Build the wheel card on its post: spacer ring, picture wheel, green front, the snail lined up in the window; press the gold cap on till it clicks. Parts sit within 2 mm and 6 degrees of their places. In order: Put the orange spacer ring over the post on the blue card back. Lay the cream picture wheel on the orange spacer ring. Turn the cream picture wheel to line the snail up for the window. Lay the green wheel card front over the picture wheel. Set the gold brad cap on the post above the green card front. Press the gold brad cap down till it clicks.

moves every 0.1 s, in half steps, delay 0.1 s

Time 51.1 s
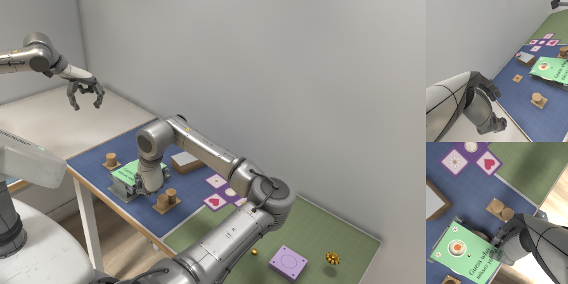C535 R454689452441562552545579457006t517540635i527562636m507562636r489544565e540647391 L402657507500600500413500450047t513481634i526418635m507418635r489456571e310614442

R510498486
R512498486i500501500r500500501
R512498488r500499503
R512496488500498500500i499500499r500499504
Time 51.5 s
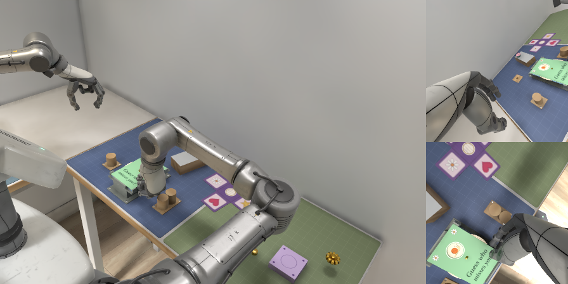C535 R457689450441562552545579457006t517540635i527562636m507562636r489544565e542647389 L402657507500600500413500450047t513481634i526418635m507418635r489456571e310614442

R512474490498494496500t499497500i499503499m500503500r500499504
R516446490496490492500t499493499i499506499m500507499r501500503
R524420486496484490500t498490500i500510500m500510500
R532410482494480488500t498490500i500510500m500510500
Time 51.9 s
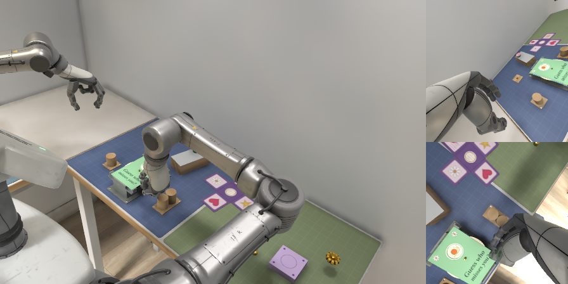C535 R460684448441564549549577458011t516537635i525565635m507564635r489543570e544643387 L402657507500600500413500450047t513481634i526418635m507418635r489456571e310614442

R544424476494476484500t499493500r500500501
R556450471496474480500i500503500
R568472465498472478500
R576488459498470476500
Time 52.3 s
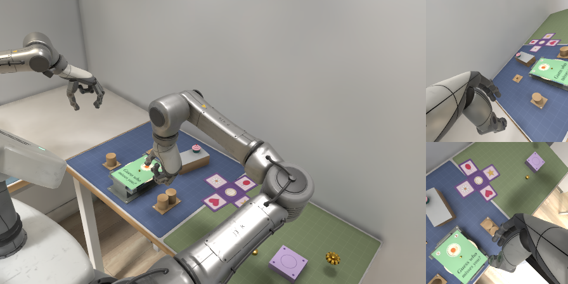C535 R469669443441573536564569465030t515527634i526574635m507574635r490543571e546631383 L402657507500600500413500450047t513481634i526418635m507418635r489456571e310614442

R578496457498470476500e531468450
R578498457496470476500e531456442
R578496455496470476500e531464440
R578496455498472476500e527460436
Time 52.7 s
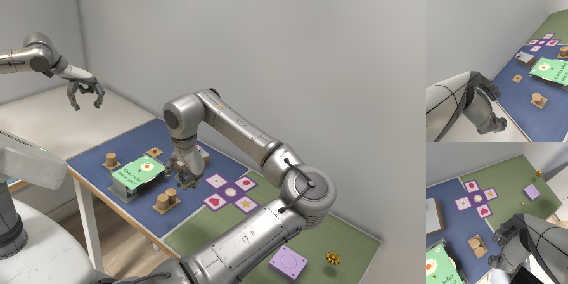C535 R483668435447581524579558478031t515527634i526574635m507574635r489543571e553624372 L402657507500600500413500450047t513481634i526418635m507418635r489456571e310614442

R578498457498472476500e525462434
R580496455498470476500
R578498455498470476500
R578498455496472476500
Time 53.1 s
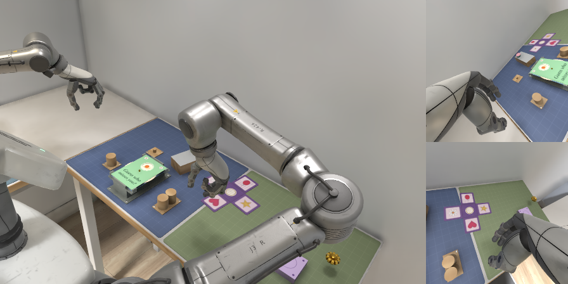C535 R503668424460591511591541499031t515527634i526574635m507574635r489543571e559617357 L402657507500600500413500450047t513481634i526418635m507418635r489456571e310614442

R576498457496472476500
R576498457498470476500
R572504457498470476500
R568510459498472476500
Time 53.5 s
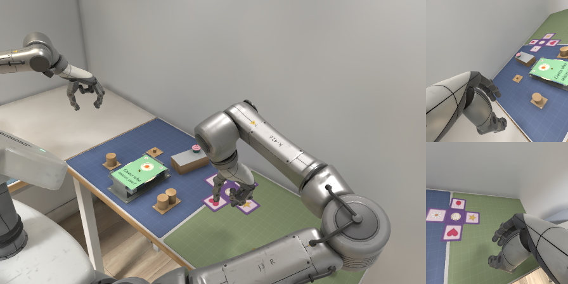C535 R520668414475597502595525519031t515527634i526574635m507574635r489543571e564616342 L402657507500600500413500450047t513481634i526418635m507418635r489456571e310614442

R560522465498474478500
R552536469500476480500e511508444
R542550472502482484500e511512450
R534560476504486490500
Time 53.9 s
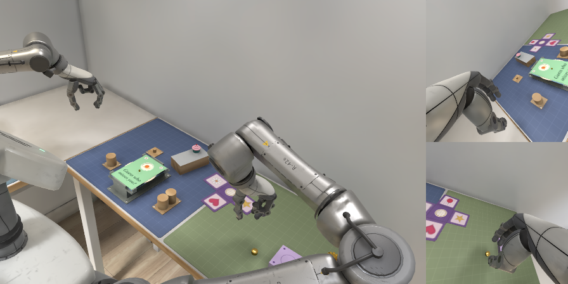C535 R534673406491600497592510538031t515527634i526574635m507574635r489543571e566617328 L402657507500600500413500450047t513481634i526418635m507418635r489456571e310614442

R526566482504488492500
R520568486504490494500
R514562490504492494500
R508554492502494494500
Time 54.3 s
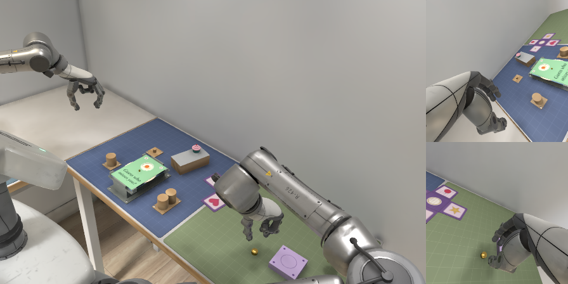C535 R540687402498600499588503546031t515527634i526574635m507574635r489543571e568622320 L402657507500600500413500450047t513481634i526418635m507418635r489456571e310614442

R504532494502496496500
R502510496
hold
hold
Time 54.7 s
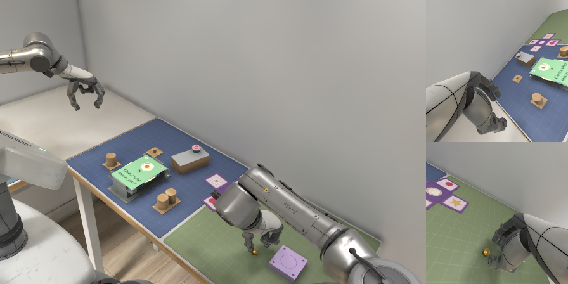C535 R542695401500600500587500549031t515527634i526574635m507574635r489543571e569626319 L402657507500600500413500450047t513481634i526418635m507418635r489456571e310614442

hold
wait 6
R496504504
R494510510
R496520508
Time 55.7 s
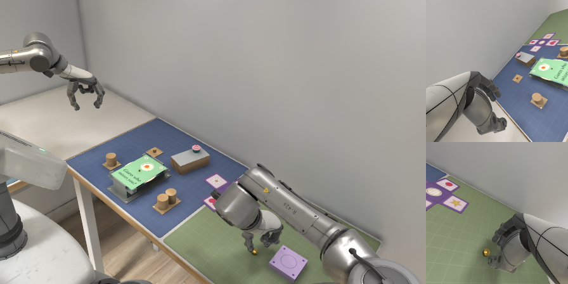C535 R542695402500600500587500549031t515527634i526574635m507574635r489543571e569626320 L402657507500600500413500450047t513481634i526418635m507418635r489456571e310614442

R500526502t500502500i500498500m500498500
R500528498t501506500i500495500m500495500
R500526496i500495500m500495500
R498516496t501505500i500495500m500495500
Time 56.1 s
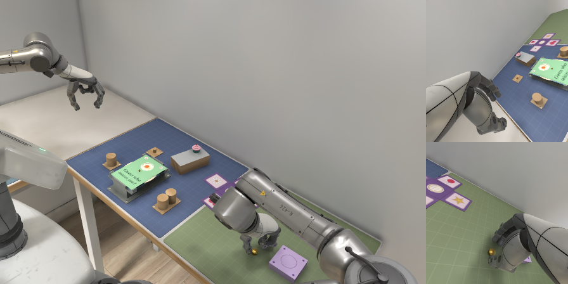C535 R541700403500600500587500549027t515529634i526573635m507572635r489543571e570629323 L402657507500600500413500450047t513481634i526418635m507418635r489456571e310614442

Rt501504500i500495500m500495500
Ri500495500m500495500
Rt501504500i500495500m500495500
Rt501504500i500495500m500495500
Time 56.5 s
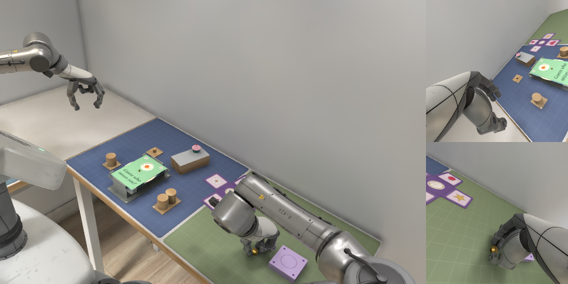C535 R541702403500600500587500549017t516534634i526567636m507567636r489543571e570630323 L402657507500600500413500450047t513481634i526418635m507418635r489456571e310614442

R502502500t501505500i500495500m500495500
Rt500501500i500494500m500499500
Ri500494499
Rt501507498i499498499m500497498
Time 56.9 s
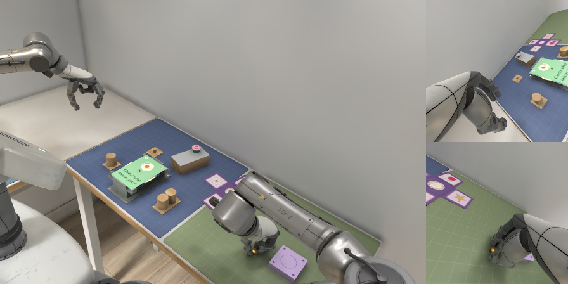C535 R541702403500600500587500549011t516534635i526561636m507562636r489543571e570630323 L402657507500600500413500450047t513481634i526418635m507418635r489456571e310614442

R500502498t501512497i499497498m500495498r500500498
R500500498t502516495i498496498m500493497r500500497
R500488498t502515496m500494498r500500497
R500472500t501514496i499494498r500500497
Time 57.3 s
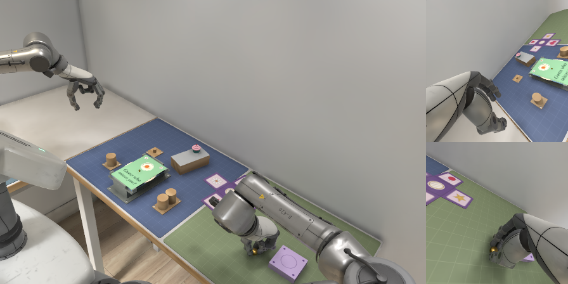C535 R541702403500600500587500549009t516535635i526561636m507561635r489544570e570630323 L402657507500600500413500450047t513481634i526418635m507418635r489456571e310614442

R494452502500498500500t501513496r500500497
R484438508t501512497m499493497r500500497
R474424516500496500500t501512497r500500497
R462416526500492500500t501512497r500501497
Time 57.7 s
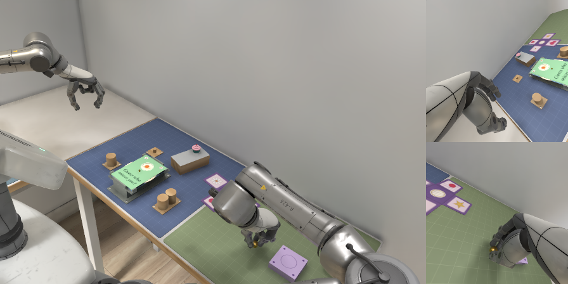C535 R540693404500600500587500550008t516536634i526561636m507562636r490544566e569626323 L402657507500600500413500450047t513481634i526418635m507418635r489456571e310614442

R444434539500492500500t501513496r500501497
R427460549500492500500t501513496r500501497
R415482557500492500500t501512496
R413494561500492500500t501512497r500501498
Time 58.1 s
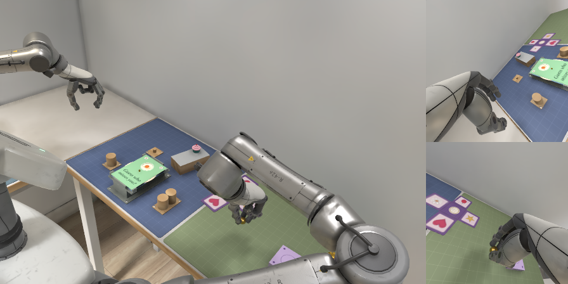C535 R528680412500600500584500555008t516536635i526561636m506561636r489545562e567621336 L402657507500600500413500450047t513481634i526418635m507418635r489456571e310614442

R413500559500490500500t501512497
R413498559502490502500t501512497r499502499
R415498559502492502500t501512496
R413498559502492500500t501512496
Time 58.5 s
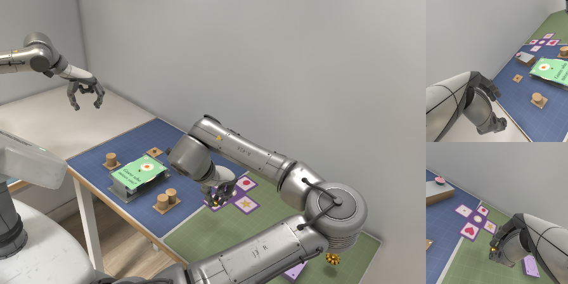C535 R510679426500600500580500560008t516536635i526561636m506561636r489546560e559621360 L402657507500600500413500450047t513481634i526418635m507418635r489456571e310614442

R415500557500492500500t501512496
R415498557500492500500t501512497
R413500559502492502500t501512497
R413498559502490502500t501512497
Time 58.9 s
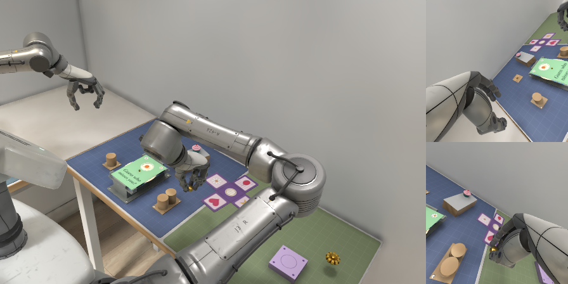C535 R491679440501600499576500565008t516536635i526561636m506561636r488547560e546621380 L402657507500600500413500450047t513481634i526418635m507418635r489456571e310614442

R415498557502490500500t501512496
R415498557502492500500t501512496
R415500559502492502500t501512496
R417504559502490502500t501512497
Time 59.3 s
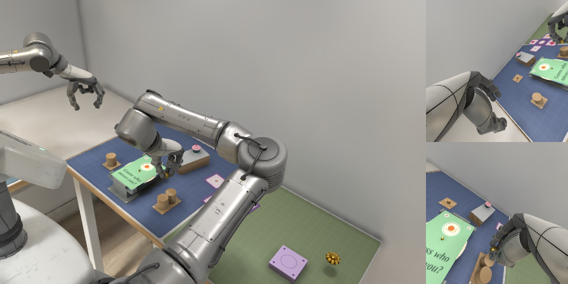C535 R473679453501600499572500569008t516536635i526561636m506561636r488547560e530621395 L402657507500600500413500450047t513481634i526418635m507418635r489456571e310614442

R425512553502490502500t500512497
R436520545504492500500t500512497
R452524534504492500500t500512496
R466524524502494502500t500512496
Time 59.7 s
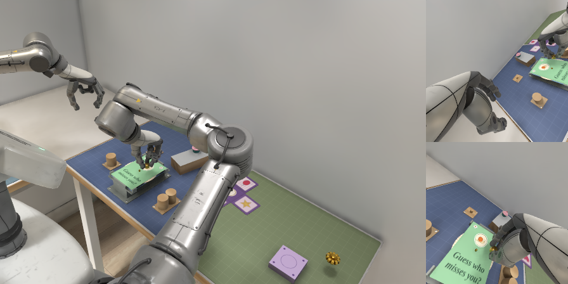C535 R458681464500600499568501573008t516536635i526561636m506561636r488547560e514623405 L402657507500600500413500450047t513481634i526418635m507418635r489456571e310614442

R484514512t500512496
R496504502t500512496
Rt500512497
Rt500512497
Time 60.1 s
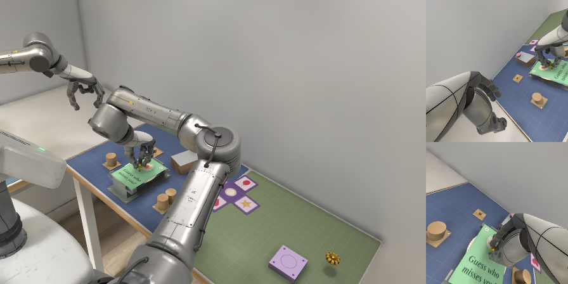C535 R451686469500600499565501576008t516536634i526561636m506561636r488547560e510625407 L402657507500600500413500450047t513481634i526418635m507418635r489456571e310614442

Rt500512497
Rt500512496
Rt500512496
Rt500512496
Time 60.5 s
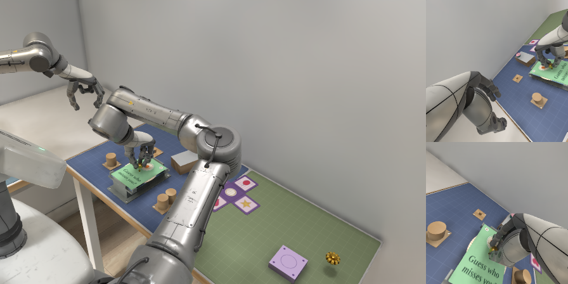C535 R451686469500600500565500576008t516536635i526561636m506561636r488547560e510625407 L402657507500600500413500450047t513481634i526418635m507418635r489456571e310614442

Rt500512496
Rt500512496
R500498498t500512496m500493496
R500498496t500512497
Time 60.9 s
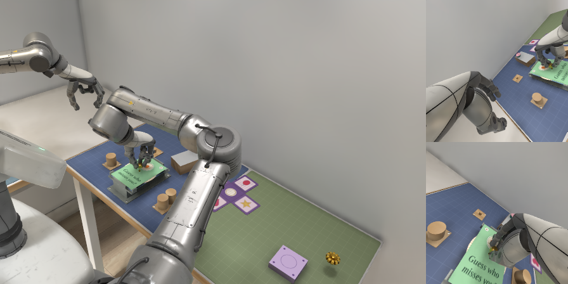C535 R451685469500600500565500576008t516536634i526561636m506561636r488547560e510625407 L402657507500600500413500450047t513481634i526418635m507418635r489456571e310614442

R498500494t500512497
R498502494t500512496
R498506494t500512496m500494497
R500508496t500512496
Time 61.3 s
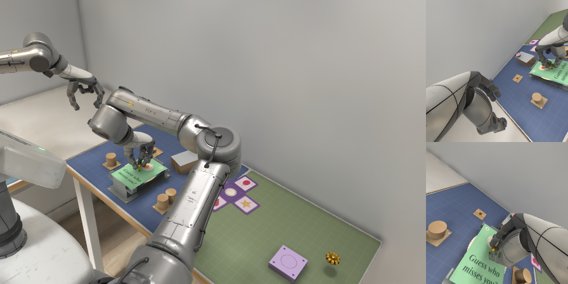C535 R451686469500600500565500576008t516536635i526560635m506561635r488547560e510625407 L402657507500600500413500450047t513481634i526418635m507418635r489456571e310614442

R500508498t500512497i498494498
R500508498t500512497
R500510496t500512497
R500508496t500513497
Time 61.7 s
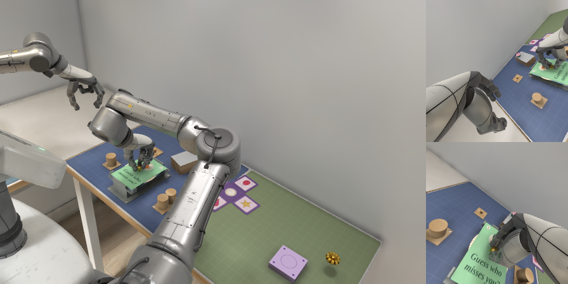C535 R451688469500600500565500576008t516536635i526560636m507561635r488547560e510626407 L402657507500600500413500450047t513481634i526418635m507418635r489456571e310614442

Rt500513496
Rt500513496
Rt500513496
Rt500512496
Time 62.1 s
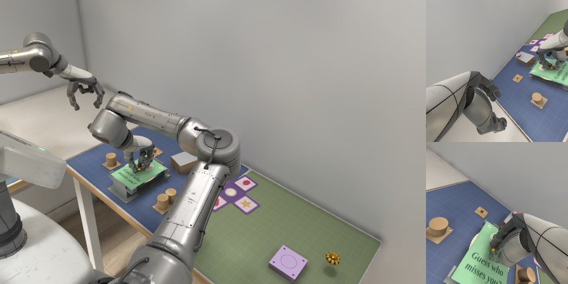C535 R451689469500600500565500576008t516536635i526560636m507561635r488547560e510627408 L402657507500600500413500450047t513481634i526418635m507418635r489456571e310614442

R502498498t500507498i499496499m500496499
Rt500501500i500499500m500499500
Rt500499500i500501500m500501500
hold
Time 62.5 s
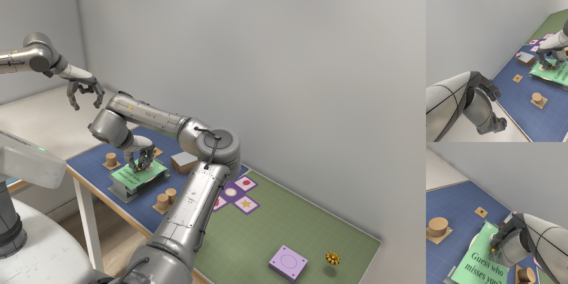C535 R451689469500600500565500576009t516535635i526561636m507562636r488547560e510627407 L402657507500600500413500450047t513481634i526418635m507418635r489456571e310614442

Ri500501500m500501500
Rt500499500i500502500m500501500
Rt499496500i500505500m500504500
Rm500505499
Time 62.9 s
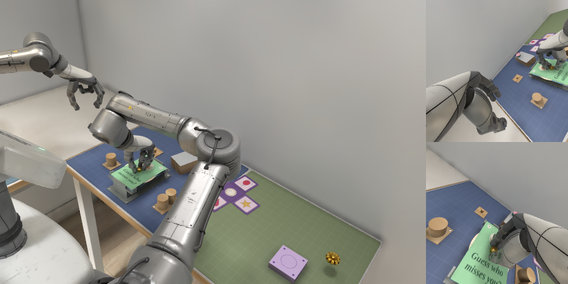C535 R451689469500600500565500576012t516534635i526562636m507563636r488547560e510627407 L402657507500600500413500450047t513481634i526418635m507418635r489456571e310614442

Rt500498500m500503500r500499502
Rt500502500i500502500r500498505
R500494496r500499506
R500486496r500499506
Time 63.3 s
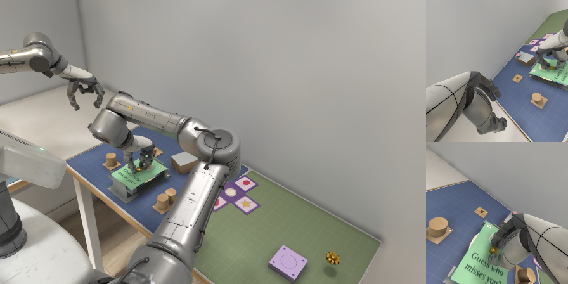C535 R451689469500600500565500576020t515530635i526567636m507567635r489546561e510627407 L402657507500600500413500450047t513481634i526418635m507418635r489456571e310614442

R500482498t501505500i500495500m500497500r501498507
R502488498t501507500i500494500m500495500
Ri500494500m500495500
Rt501506498i499497499m500498499
